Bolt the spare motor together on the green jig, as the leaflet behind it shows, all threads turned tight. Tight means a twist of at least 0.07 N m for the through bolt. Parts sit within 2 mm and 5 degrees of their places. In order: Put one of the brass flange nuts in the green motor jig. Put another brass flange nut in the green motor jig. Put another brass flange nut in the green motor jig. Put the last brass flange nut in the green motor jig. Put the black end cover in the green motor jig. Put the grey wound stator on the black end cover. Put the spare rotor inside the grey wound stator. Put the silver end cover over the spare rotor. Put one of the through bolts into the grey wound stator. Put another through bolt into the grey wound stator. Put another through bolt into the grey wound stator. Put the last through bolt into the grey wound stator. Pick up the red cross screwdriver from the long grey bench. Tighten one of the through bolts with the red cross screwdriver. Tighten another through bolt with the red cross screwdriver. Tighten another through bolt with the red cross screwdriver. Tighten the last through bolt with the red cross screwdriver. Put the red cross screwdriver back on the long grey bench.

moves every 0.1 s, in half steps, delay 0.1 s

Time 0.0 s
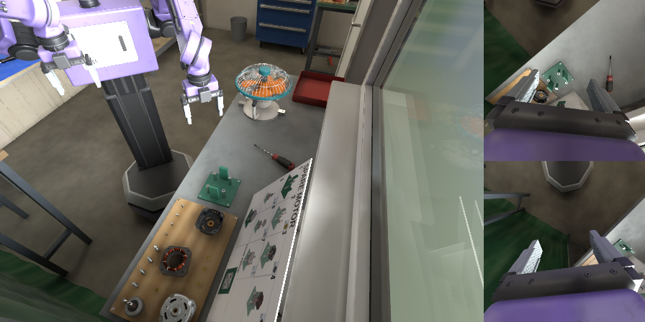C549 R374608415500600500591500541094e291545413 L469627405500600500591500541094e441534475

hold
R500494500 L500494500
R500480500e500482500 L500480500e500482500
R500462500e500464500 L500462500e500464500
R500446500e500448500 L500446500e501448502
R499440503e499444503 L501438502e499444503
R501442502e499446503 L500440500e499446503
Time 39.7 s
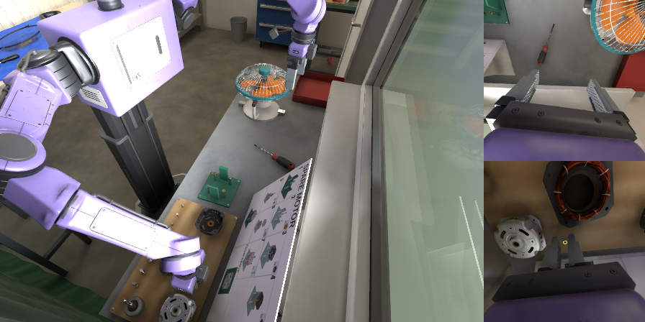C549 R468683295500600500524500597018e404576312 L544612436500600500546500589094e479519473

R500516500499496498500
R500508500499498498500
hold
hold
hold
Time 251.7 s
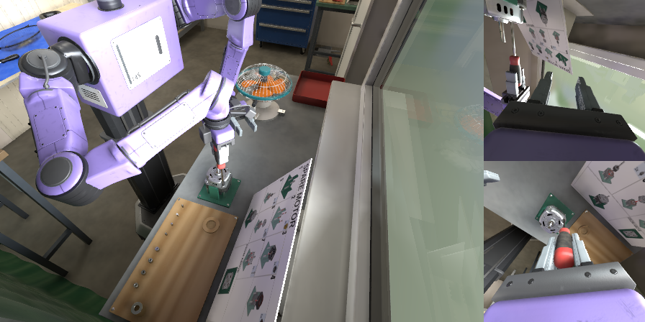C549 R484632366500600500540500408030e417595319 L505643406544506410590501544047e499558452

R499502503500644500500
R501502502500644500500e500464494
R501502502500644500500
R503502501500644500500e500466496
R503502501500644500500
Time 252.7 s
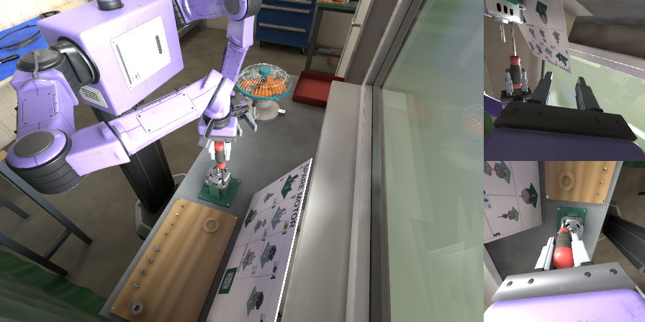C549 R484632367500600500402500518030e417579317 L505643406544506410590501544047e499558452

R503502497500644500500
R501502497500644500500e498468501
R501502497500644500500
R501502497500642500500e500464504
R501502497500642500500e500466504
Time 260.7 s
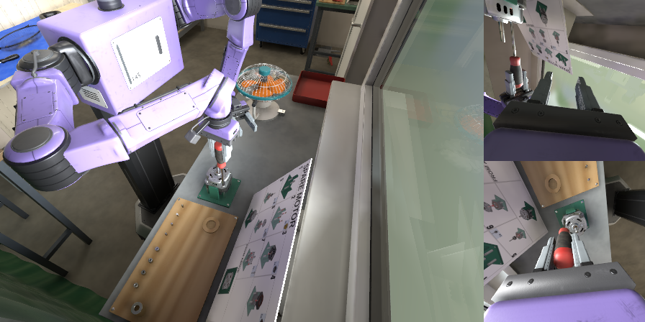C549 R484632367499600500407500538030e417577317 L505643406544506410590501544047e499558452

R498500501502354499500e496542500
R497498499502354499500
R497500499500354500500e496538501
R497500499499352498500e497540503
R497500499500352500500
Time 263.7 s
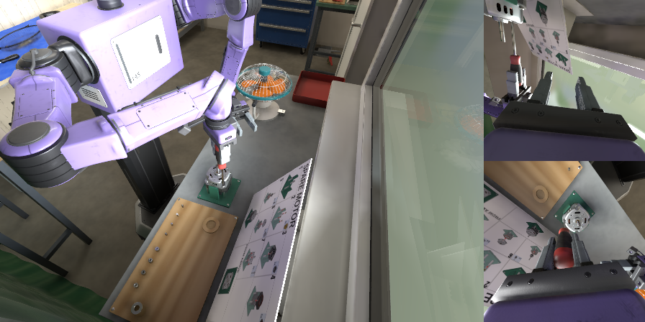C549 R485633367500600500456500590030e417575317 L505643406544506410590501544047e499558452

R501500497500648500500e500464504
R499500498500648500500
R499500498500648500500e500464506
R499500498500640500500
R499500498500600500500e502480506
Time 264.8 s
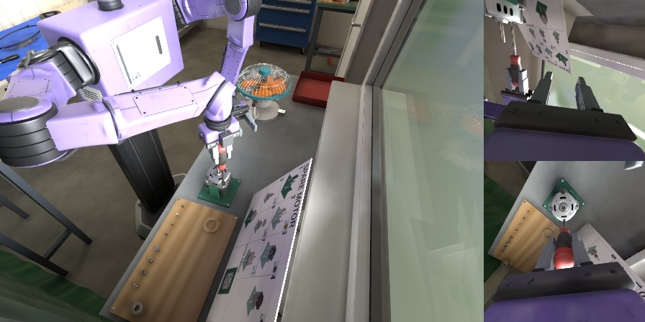C549 R485633366500600500584500555030e417563319 L505643406544506410590501544047e499558452

R501494502500438500500
R501496502500398500500e503526497
R501498502500368500500
R501498502500358500500e502540495
R501498502500354500500
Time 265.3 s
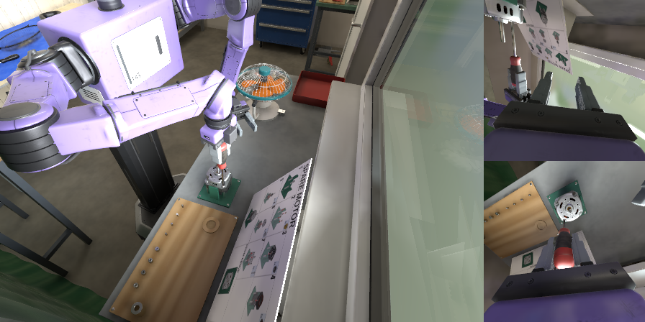C549 R485632366500600500545500589030e417567318 L505643406544506410590501544047e499558452

R500500504500354500500e503542497
R499500503499354498500
R499500503500354500500e501542497
R498500501500354500500
R498500501500354500500e500540500
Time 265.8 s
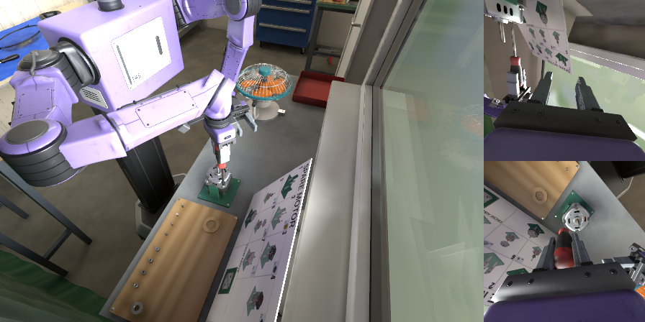C549 R485632367500600500450500587030e417575317 L505643406544506410590501544047e499558452

R498500501500354500500
R496500501500354500500e498542501
R496498501500354500500
R496500501500354500500e496542501
R497500499500354500500
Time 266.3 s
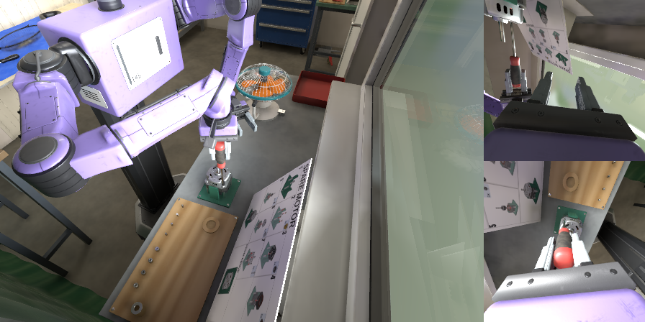C549 R484632367500600500401500484030e417583317 L505643406544506410590501544047e499558452

R497500499500352500500e497538503
R499498498502352499500
R499500498502354499500e498542507
R499500498500354500500
R499500498500354500500e503548514
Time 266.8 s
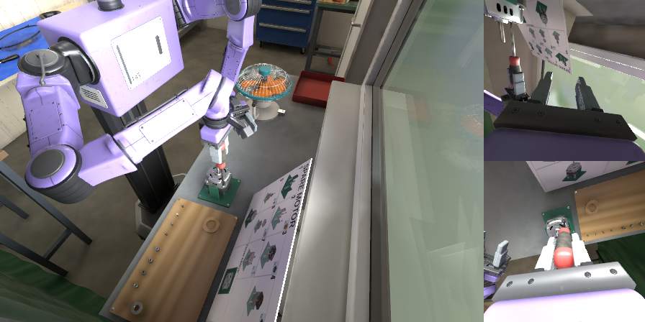C549 R484632366500600500471500404030e417591318 L505643406544506410590501544047e499558452

R499500498500354500500
R501500497500362500500
R502504499500402500500
R500506500500458500500e500520506
R498506501500534500500
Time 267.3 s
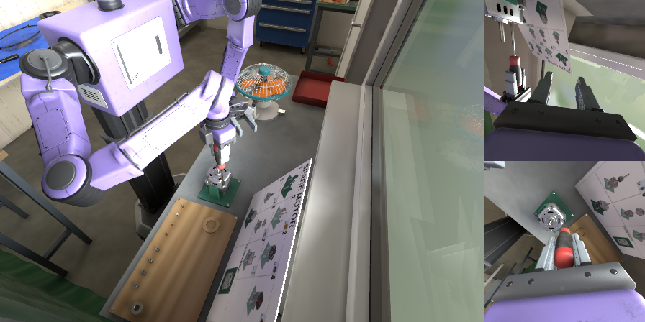C549 R484632366500600500567500426030e417599321 L505643406544506410590501544047e499558452

R499504503500594500500e496478491
R499500503500632500500e497460486
R499500503500646500500e498460488
R499500503500648500500
R501500502500648500500e498462490
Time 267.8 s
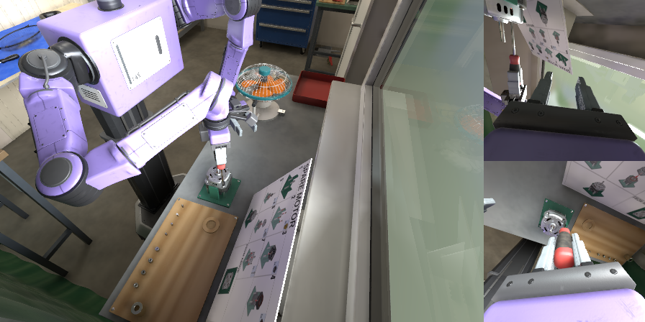C549 R484633366500600500512500401030e416595319 L505643406544506410590501544047e499558452

R501500502500648500500
R503500503500648500500e502466495
R503500501500648500500
R503500501500648500500e500464496
R503500501500648500500
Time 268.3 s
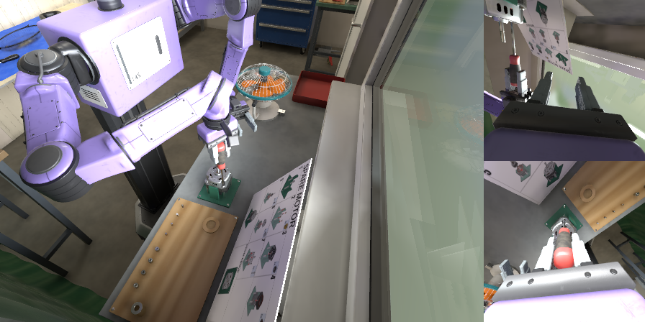C549 R484633367500600500416500446030e417587318 L505643406544506410590501544047e499558452

R503500501500648500500e504468500
R504500499500650500500
R504502499500650500500e501468497
R503500497500648500500
R501500497500648500500e501464502
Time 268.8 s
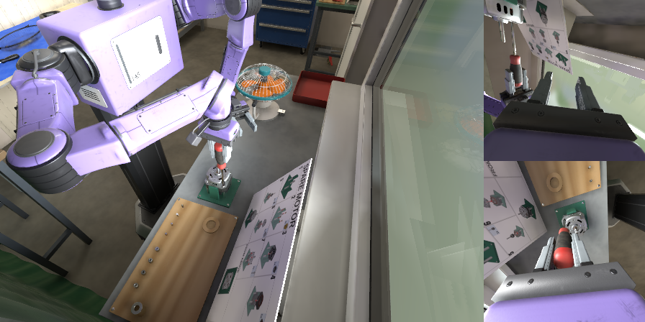C549 R484633367500600500410500543030e417578317 L505643406544506410590501544047e499558452

R501500497500648500500e498466501
R501502497500650500500
R501500497500648500500e499466503
R499500498500648500500
R499500498500648500500e497466503
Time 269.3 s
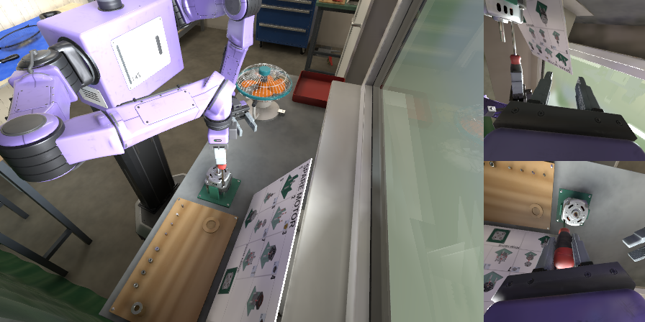C549 R485633366500600500511500599030e417570318 L505643406544506410590501544047e499558452

R499502498500640500500
R499500498500598500500
R499500498500552500500
hold
hold
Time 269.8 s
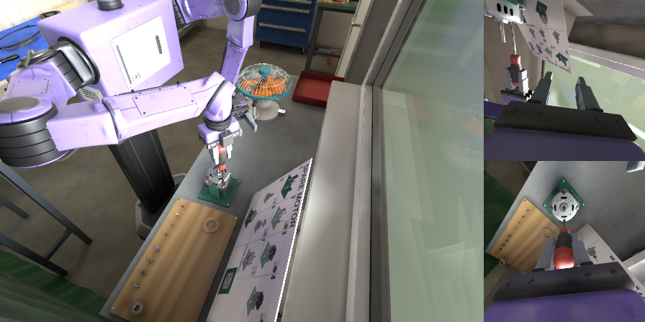C549 R484633366500600500583500556030e417563319 L505643406544506410590501544047e499558452

hold
R500496500500492500500e502508499
R500494500500476500500e502510499
R501494502500436500500
R501496502500396500500e500526496
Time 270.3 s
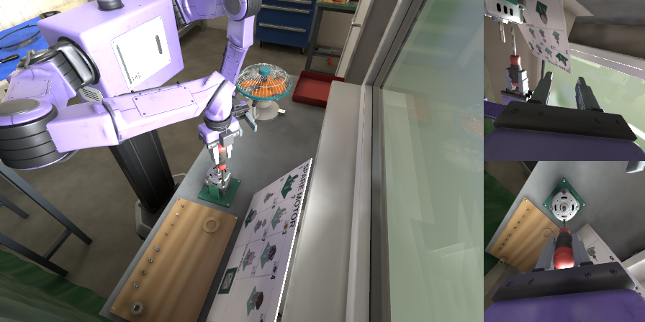C549 R485632366500600500579500561030e417564318 L505643406544506410590501544047e499558452

R501498504500368500500
R501498502500358500500e502540495
R501500502500356500500
R499500503500354500500e498540494
R499500503499354498500
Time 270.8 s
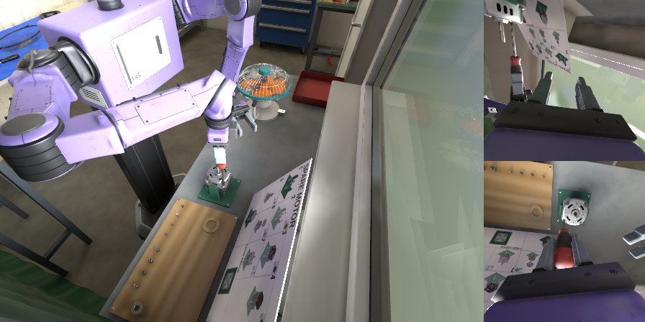C549 R485632366499600500492500600030e417571318 L505643406544506410590501544047e499558452

R499500503499354498500e502538499
R499498503500354500500
R497500503500354500500e500540500 Le499500498
R496500501500354500500
R498500501500354500500e498542501
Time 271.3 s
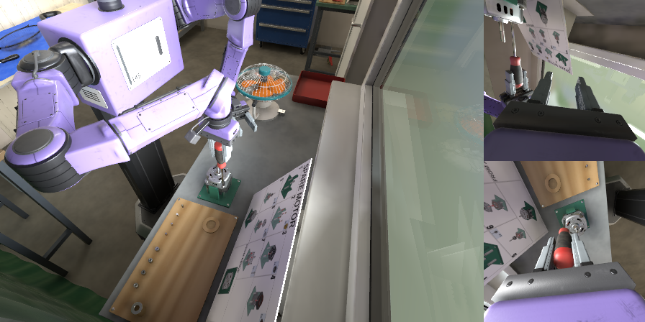C549 R484632367500600500407500538030e417578317 L505643406544506410590501544047e499558452

R497500499500354500500
R498500501500354500500e502542506
R497500499500354500500
R497500499500352500500e500542506
R497498499500352500500
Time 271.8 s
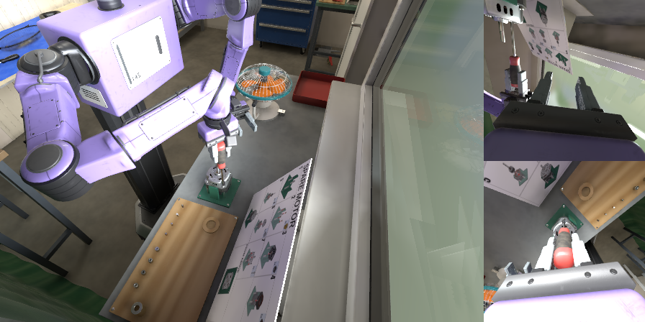C549 R484632367500600500425500434030e417587318 L505643406544506410590501544047e499558452

R497500499500354500500e502544510
R499498498500354500500
R499500498502354499500e501546513
R501500497502354499500
R501502497500362500500
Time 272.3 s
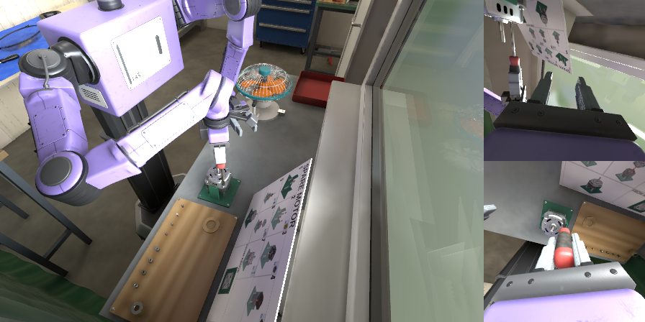C549 R484632366500600500525500403030e417596320 L505643406544506410590501544047e499558452

R502504499500402500500
R500506500500458500500e498504501
R498506501500534500500
R498502501500596500500
R499500503500632500500e497460486
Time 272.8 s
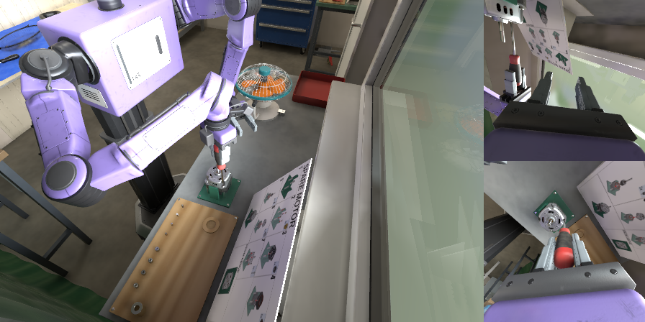C549 R484633366500600500560500420030e417599321 L505643406544506410590501544047e499558452

R499500503500646500500
R499500503500648500500e502464493
R501500502500648500500
R501500504498648501500e505464496
R503500503500648500500
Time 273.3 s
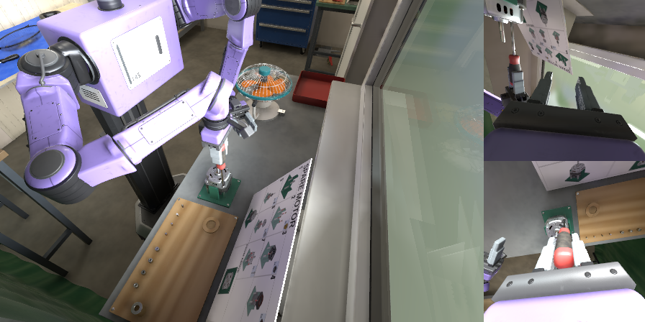C549 R484633367500600500457500410030e416590318 L505643406544506410590501544047e499558452

R503500501500648500500e503462497
R503500501500648500500
R502500499500648500500e499466496
R502500499500648500500
R502500499500648500500e502472499
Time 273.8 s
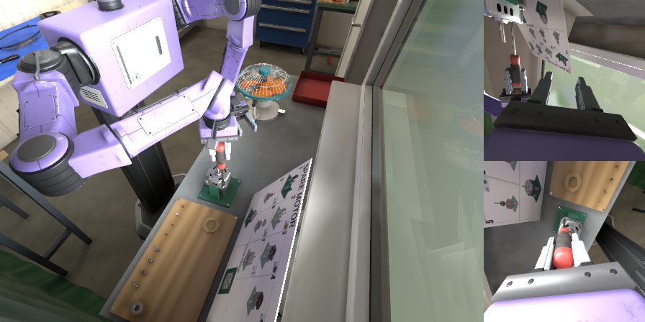C549 R484633367500600500400500499030e417581317 L505643406544506410590501544047e499558452

R504500499500648500500
R504500499500648500500e503464503
R503500497500650500500e501464502
R501500497500650500500
R501500497500648500500e499466503
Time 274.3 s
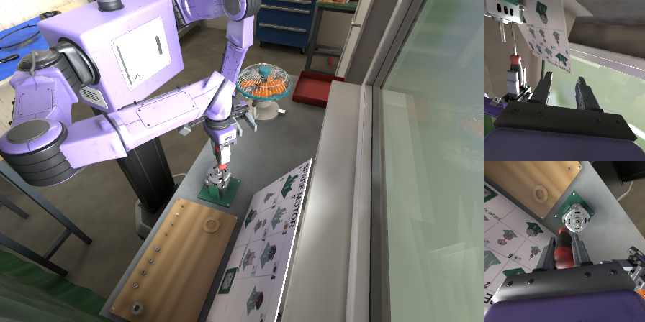C549 R485633367500600500456500590030e417574317 L505643406544506410590501544047e499558452

R499500498500648500500
R499500498500648500500e500468504
R499500498500648500500
R499500498500640500500e498466505
R499500498500600500500
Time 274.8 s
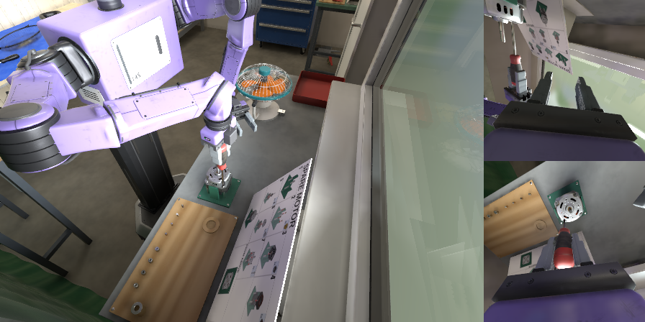C549 R485633366500600500562500579030e417566318 L505643406544506410590501544047e499558452

hold
hold
hold
hold
R500496500500492500500
R500494500500478500500
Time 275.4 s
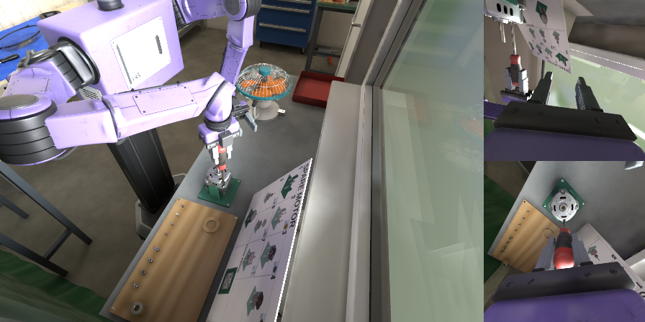C549 R484633366500600500584500555030e417562319 L505643406544506410590501544047e499558452

R501494502500438500500e501516497
R501496502500396500500
R501498502500368500500e502540493
R501498502500358500500
R501500502500356500500e502540495
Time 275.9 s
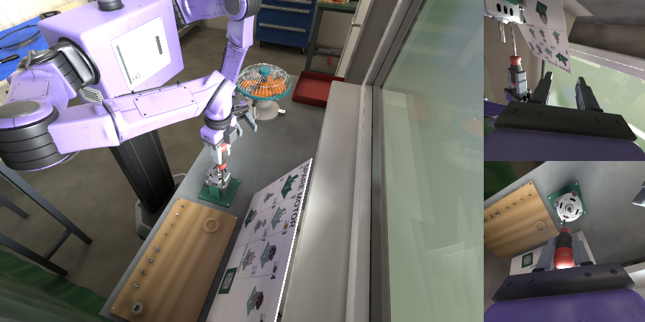C549 R485632366500600500545500589030e417566318 L505643406544506410590501544047e499558452

R501500502499354498500
R499500503499354498500e501538497
R499500503500354500500
R497500503500354500500e501540497
R499498503500354500500
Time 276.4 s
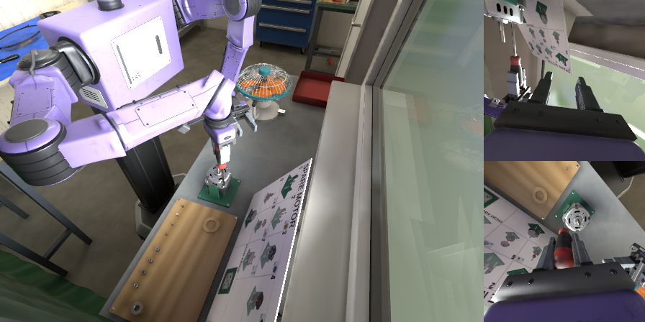C549 R485632367500600500441500581030e417574317 L505643406544506410590501544047e499558452

R496500501500352500500e497540499
R498500501500354500500
R496500501500354500500e498542501
R497498499499354498500
R497500499500354500500e496540501
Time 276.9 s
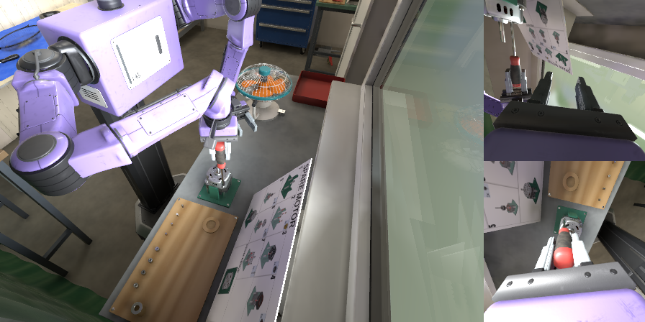C549 R484632367500600500401500484030e417582317 L505643406544506410590501544047e499558452

R497498499500354500500
R497500499500354500500e498542505
R499500498500354500500
R499500498500352500500e499546509
R499500498500352500500
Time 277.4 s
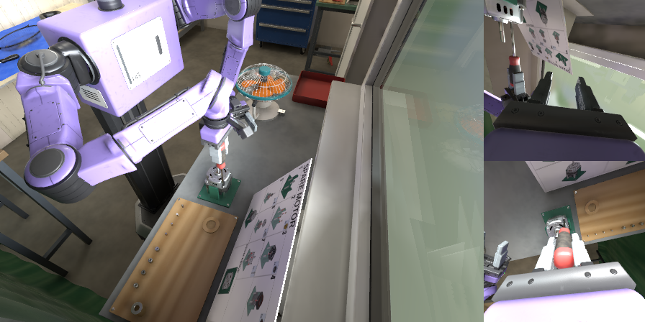C549 R484632366500600500470500405030e417591318 L505643406544506410590501544047e499558452

R499500498500354500500e501546513
R501500497500362500500
R502504499500404500500
R502506499500458500500
R500506500500534500500e497498497
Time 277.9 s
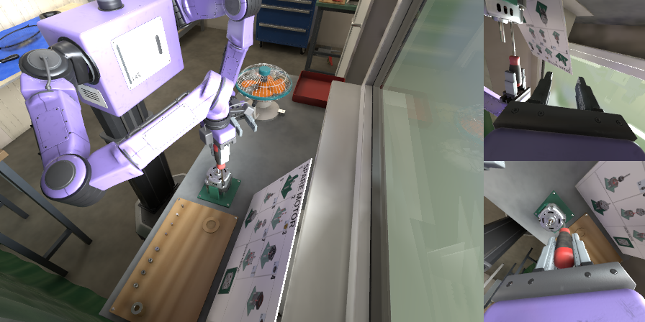C549 R484632366500600500567500425030e417599321 L505643406544506410590501544047e499558452

R498504501500594500500
R499502503500632500500e498466488
R499500503500646500500
R499500503498648501500e501462491
R501500502500648500500
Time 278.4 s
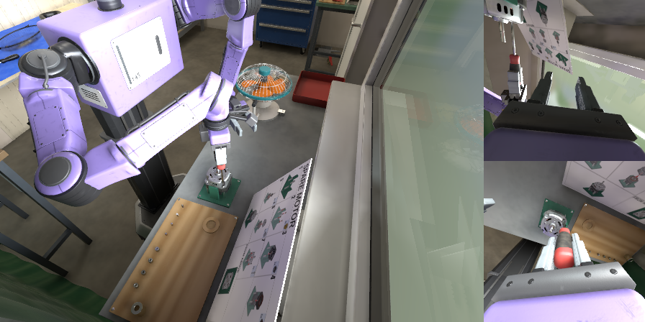C549 R484633366500600500512500401030e416595319 L505643406544506410590501544047e499558452

R501500502500648500500e502464495
R501500502500648500500
R503500501500650500500e506462498
R503500501500650500500
R503500501500648500500e501466497
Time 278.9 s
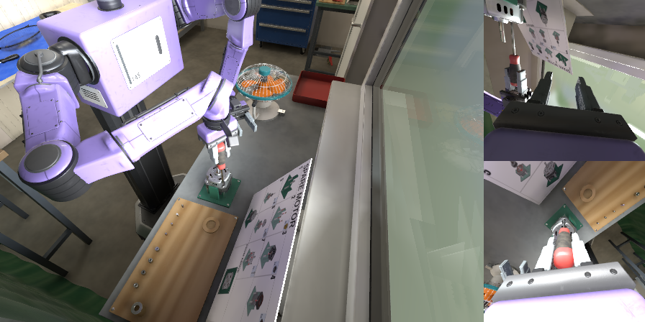C549 R484633367500600500416500447030e416586317 L505643406544506410590501544047e499558452

R503500501500648500500
R504500499500648500500e502468499
R504500499500648500500
R503500497500648500500e500470500
R501500497500648500500
